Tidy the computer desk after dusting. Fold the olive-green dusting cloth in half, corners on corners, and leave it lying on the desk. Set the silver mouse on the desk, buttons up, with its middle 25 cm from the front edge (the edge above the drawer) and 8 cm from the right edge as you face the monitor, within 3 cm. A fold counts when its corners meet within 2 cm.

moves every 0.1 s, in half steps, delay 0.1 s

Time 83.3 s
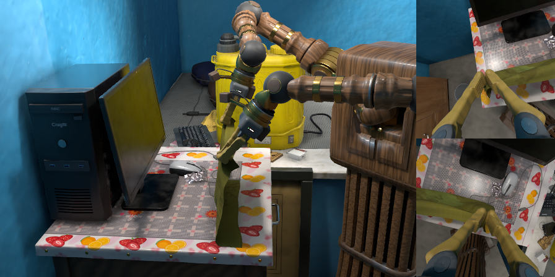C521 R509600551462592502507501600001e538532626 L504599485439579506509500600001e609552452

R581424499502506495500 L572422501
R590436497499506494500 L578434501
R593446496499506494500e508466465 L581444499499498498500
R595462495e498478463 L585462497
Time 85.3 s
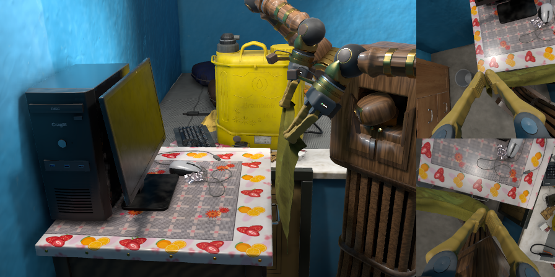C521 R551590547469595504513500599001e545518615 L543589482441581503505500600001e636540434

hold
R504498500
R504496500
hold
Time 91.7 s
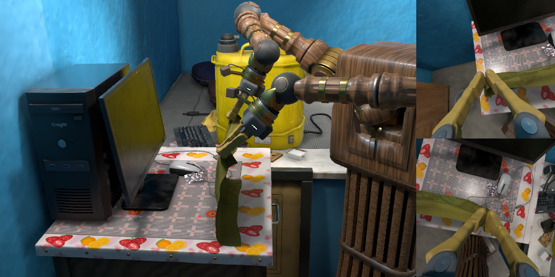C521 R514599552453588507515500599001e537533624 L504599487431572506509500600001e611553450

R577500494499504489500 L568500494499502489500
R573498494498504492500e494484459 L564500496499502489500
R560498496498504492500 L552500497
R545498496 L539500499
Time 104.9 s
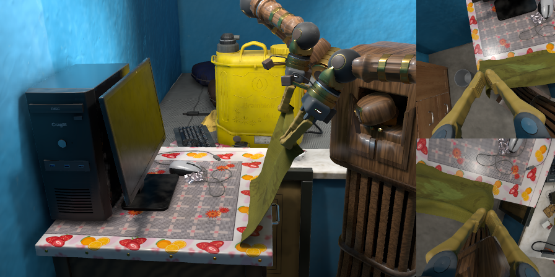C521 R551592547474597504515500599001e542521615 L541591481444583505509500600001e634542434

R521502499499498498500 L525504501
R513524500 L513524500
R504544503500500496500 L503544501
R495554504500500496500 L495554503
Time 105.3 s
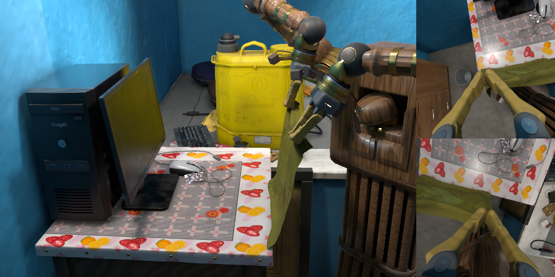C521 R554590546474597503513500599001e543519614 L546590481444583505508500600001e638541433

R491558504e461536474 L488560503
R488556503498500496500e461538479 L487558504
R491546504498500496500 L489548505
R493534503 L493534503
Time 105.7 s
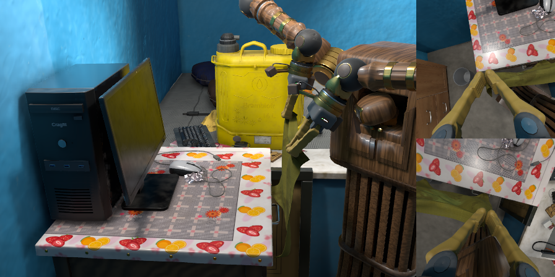C521 R553599546476597504513499599001e540522612 L544598481444583505509500600001e635544432

L497518504
R501508502
hold
hold
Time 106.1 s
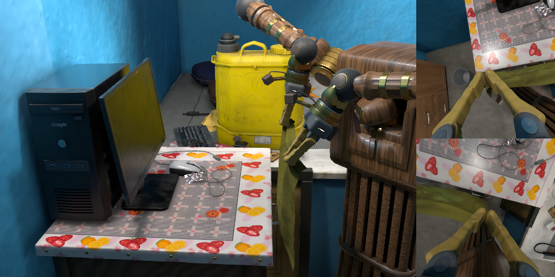C521 R551604547478597503513500599001e538525612 L543603481444583505508500600001e633546432

hold
hold
hold
hold
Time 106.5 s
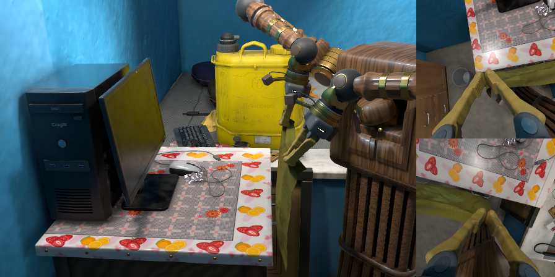C521 R551604547478597503513500599001e538525612 L543603481444583505508500600001e633547432

R504498500
hold
hold
hold
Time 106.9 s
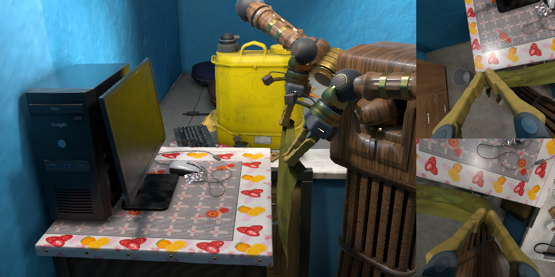C521 R551604547478597503513500599001e538525612 L543603481444583505508500600001e633547432

hold
hold
hold
hold
hold
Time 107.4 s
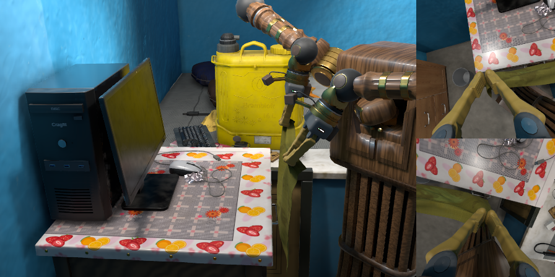C521 R551604547478597503513500599001e538525612 L543603481444583505508500600001e633547432

hold
hold
hold
hold
hold
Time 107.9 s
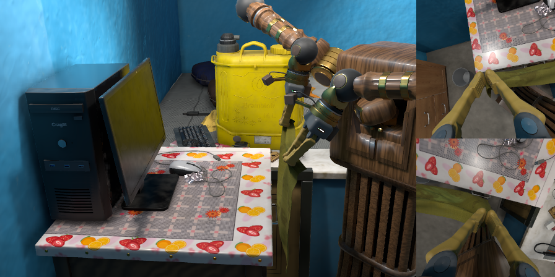C521 R551604547478597503513500599001e538525612 L543603481444583505508500600001e633547432

hold
hold
hold
hold
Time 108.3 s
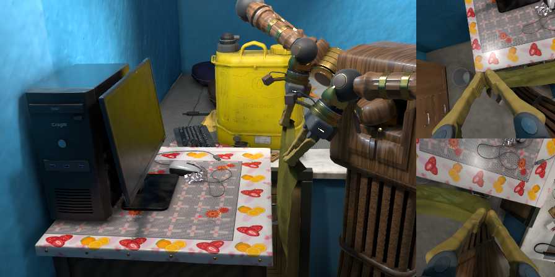C521 R551604547478597503513500599001e538525612 L543603481444583505508500600001e633547432

hold
hold
hold
hold
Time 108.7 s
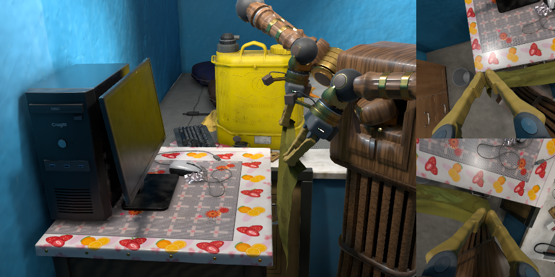C521 R551604547478597503513500599001e538525612 L543603481444583505508500600001e633547432

hold
hold
hold
hold
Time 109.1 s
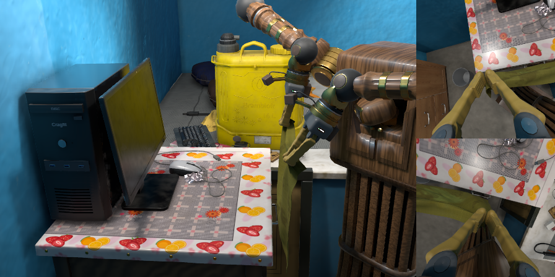C521 R551604547478597503513500599001e538525612 L543603481444583505508500600001e633547432

hold
hold
hold
hold
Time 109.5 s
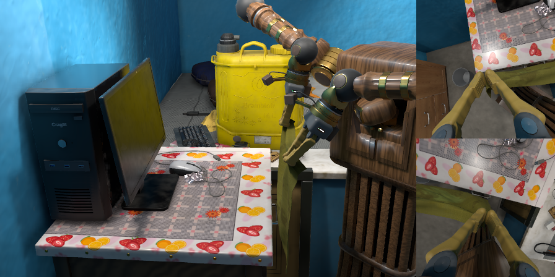C521 R551604547478597503513500599001e538525612 L543603481444583505508500600001e633547432

hold
hold
hold
hold
hold
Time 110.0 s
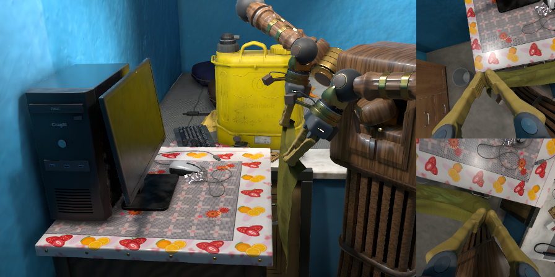C521 R551604547478597503513500599001e538525612 L543603481444583505508500600001e633547432

hold
hold
hold
hold
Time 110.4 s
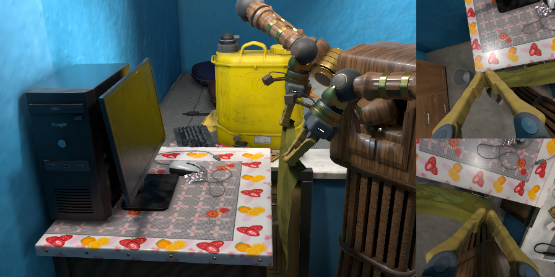C521 R551604547478597503513500599001e538525612 L543603481444583505508500600001e633547432

hold
hold
hold
hold
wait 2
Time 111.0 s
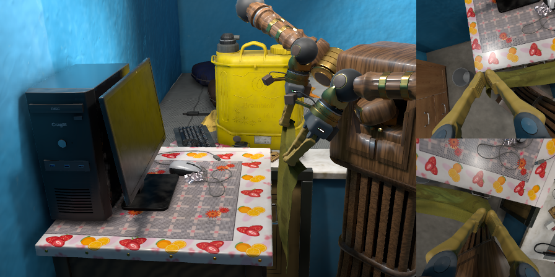C521 R551604547478597503513500599001e538525612 L543603481444583505508500600001e633547432

hold
hold
hold
hold
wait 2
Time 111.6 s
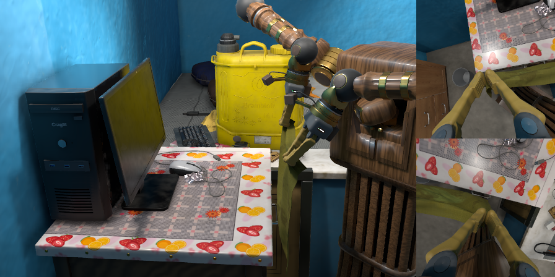C521 R551604547478597503513500599001e538525612 L543603481444583505508500600001e633547432

hold
hold
hold
hold
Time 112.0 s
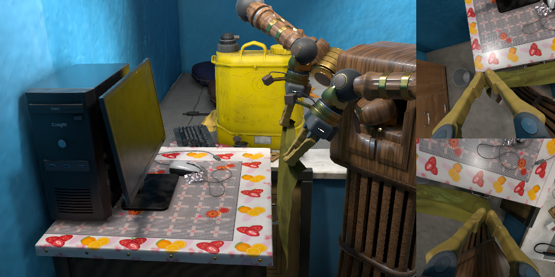C521 R551604547478597503513500599001e538525612 L543603481444583505508500600001e633547432

hold
hold
hold
hold
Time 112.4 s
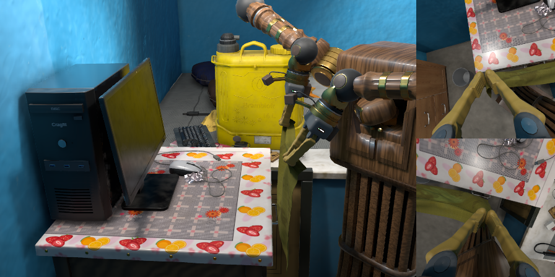C521 R551604547478597503513500599001e538525612 L543603481444583505508500600001e633547432

hold
hold
hold
hold
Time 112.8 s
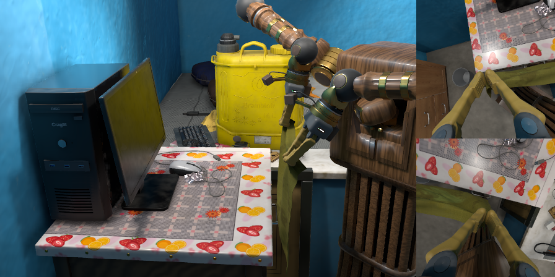C521 R551604547478597503513500599001e538525612 L543603481444583505508500600001e633547432

hold
hold
hold
hold
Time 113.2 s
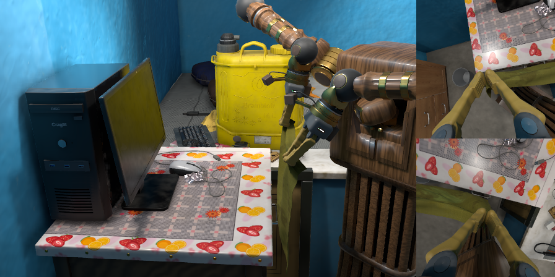C521 R551604547478597503513500599001e538525612 L543603481444583505508500600001e633547432

hold
hold
hold
hold
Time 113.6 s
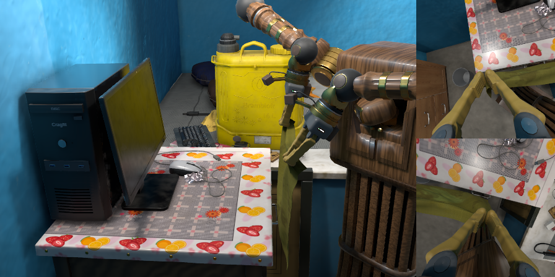C521 R551604547478597503513500599001e538525612 L543603481444583505508500600001e633547432

hold
hold
hold
hold
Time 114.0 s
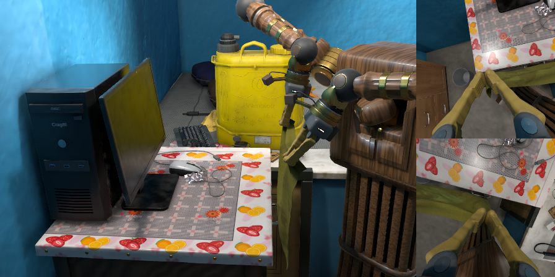C521 R551604547478597503513500599001e538525612 L543603481444583505508500600001e633547432

R484502503499500503500 L483504506e474526506
R461508506501500506500 L462508509499500503500
R435512509501500511500 L437514512500500504500
R421516511502500514500 L423518515501500506500
R413516513501500517500 L414520514502500508500
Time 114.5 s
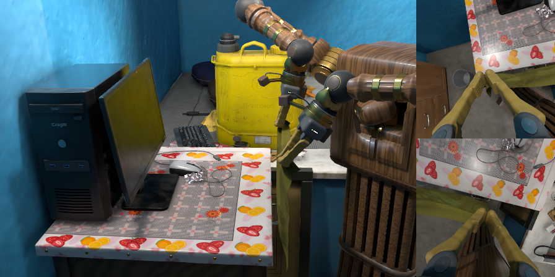C521 R546605547475597503513500599001e537527614 L538604482444582505509500600001e630548434

R411518514501500517500e479538508 L410520516500500509500
R409518514501500517500 L411518514500500509500
R412516515502500514500 L414516514500500509500
R418514515502500514500 L420514514500500509500
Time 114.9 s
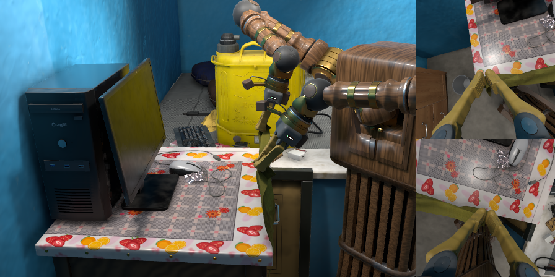C521 R531609549467594504513500599001e534533619 L522608484440580505509500600001e618553442

R425510516502500513500 L426512513500500509500
R432508515501500511500 L431510513500500509500
R434506514500502509500 L434508514502502508500
R435506513502502508500 L436506515502502508500
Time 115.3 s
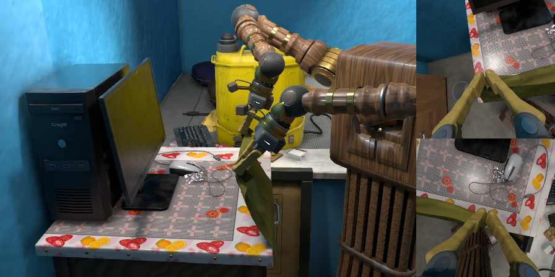C521 R519611551461592505513500599001e534536622 L510610486437578506509500600001e611557448

R437506512502502508500 L436506515502502508500
R437508512502502508500e483518488 L438506514500500509500
R438506514500502509500 L440506513500500509500
R440508513 L442506514500500509500
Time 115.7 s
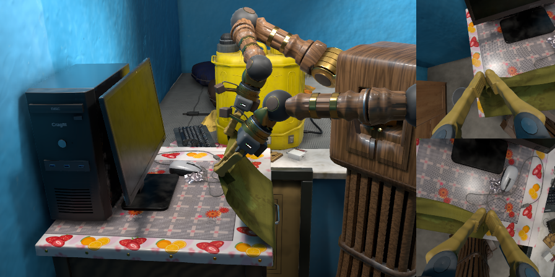C521 R509612552458591506514500599001e533538623 L500611487435576507510499600001e606560454

R444506513502500508500 L446506512
R454504511501500506500 L459504511501502506500
R467502509 L473502508
L487500506500500504500
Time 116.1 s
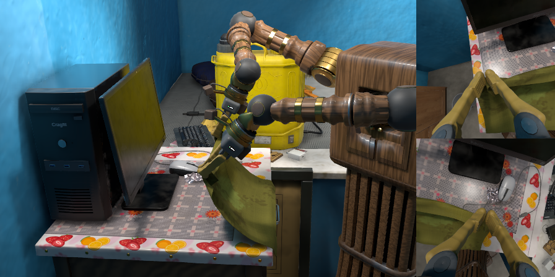C521 R500613554455589507515500599001e533541625 L490612489433574507510500599001e601564461

hold
hold
hold
hold
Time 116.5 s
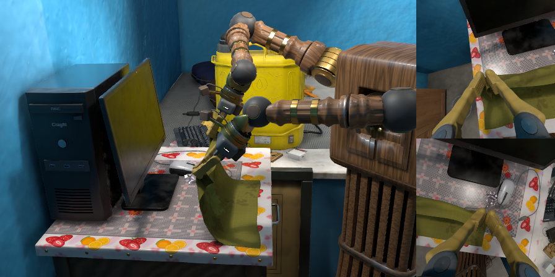C521 R498613555454589507515500599001e533541625 L488613489431572507510500599001e600565464

hold
hold
R503498505
hold
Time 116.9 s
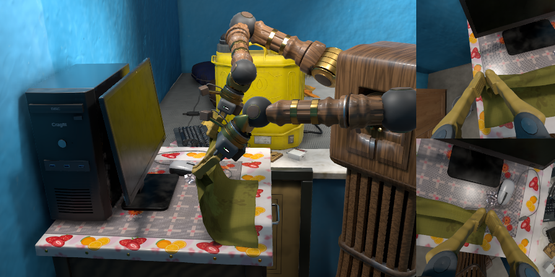C521 R498613555454589507515500599001e533541625 L488613489431572507510500599001e600565464

hold
hold
hold
hold
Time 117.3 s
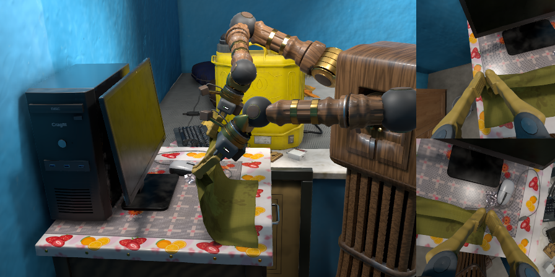C521 R498613555454589507515500599001e533541625 L488613489431572507510500599001e600565464

hold
hold
hold
hold
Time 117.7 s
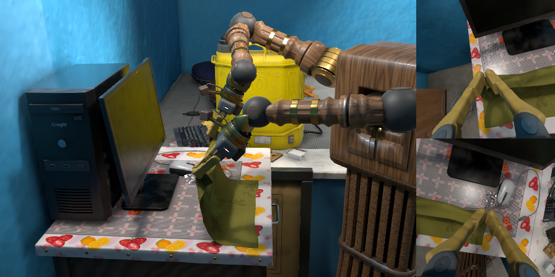C521 R498613555454589507515500599001e533541625 L488613489431572507510500599001e600565464

hold
hold
hold
hold
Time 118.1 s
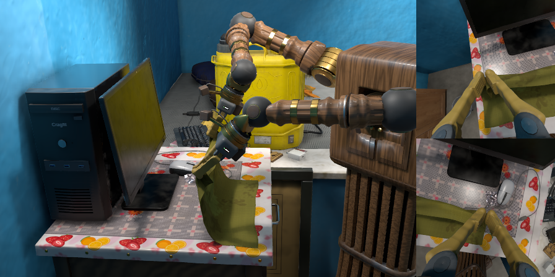C521 R498613555454589507515500599001e533541625 L488613489431572507510500599001e600565464

hold
hold
hold
hold
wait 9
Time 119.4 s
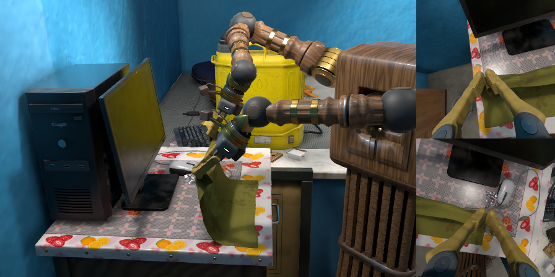C521 R498613555454589507515500599001e533541625 L488613489431572507510500599001e600565464

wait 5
R504518500 L513516500
R506536499500498500500 L518534496
R516554497500496500500 L529552491
R525558497 L539560488500502500500
R542558495499496498500 L553558490e520544462
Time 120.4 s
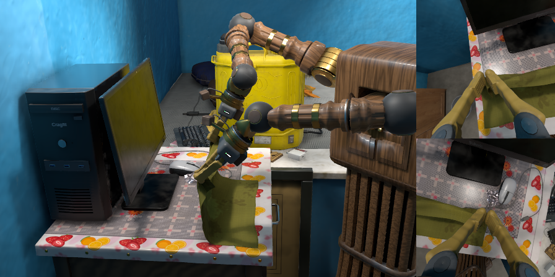C521 R498619554454589506514500599001e531543623 L490618488431572507510500599001e601567460

R557554495500498496500e475514452 L565554493
R566550495502498495500 L570550493496502500500
R567546497504500494500 L568548494489504501500
R557542499508500494500 L560542496479504503500
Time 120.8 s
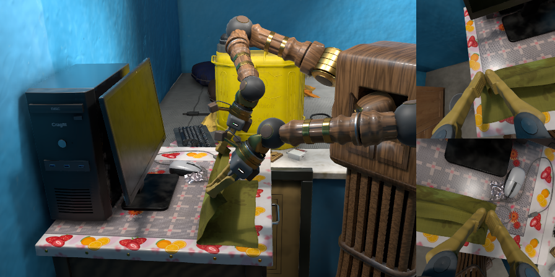C521 R505627553455589506512500599001e529544620 L497626487431572508511500599001e605570454

R547538500514500493500 L549538496467504505500
R540536501519500493500 L541534498459504506500
R536534501521500492500 L537532498455504508500
R534532502523500493500 L535532499453504509500
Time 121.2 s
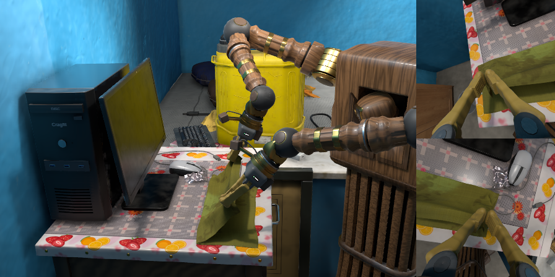C521 R513633552458590512512493599001e526544612 L505632485429571499513515598001e608570450

R534532502523500493500 L535530499452504510500
R534532502523500493500 L533530500451504508500
R534532502522500494500 L532530498451504508500
R533532500522500494500 L532530498452504507500
